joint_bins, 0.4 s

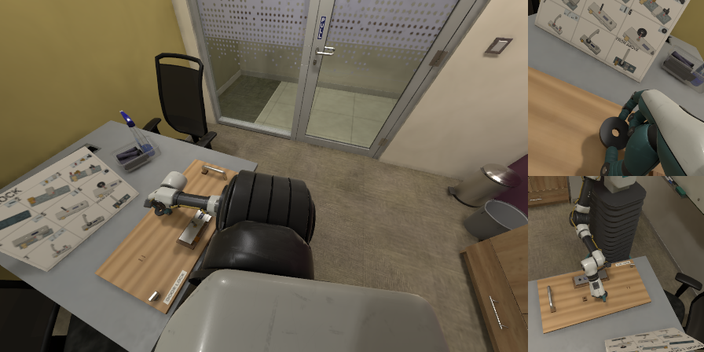R joints 7 28 80 32 -49 17, 492 -406 78, 9 25 -96, 95 -32 0, 27, tips 16 18 107, 16 75 107, 7 45 62, -10 42 56, -22 42 51. Torso joints 448. Base. Head -83 51. Camera 0 -81 796, 7 -63 -78, -99 -12 0

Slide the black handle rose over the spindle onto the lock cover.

56 171 199 154 144 147 31 128 128 128 128 128 128 128 128 128 128 128 128 128 128 128 128 128 128 128 128 128
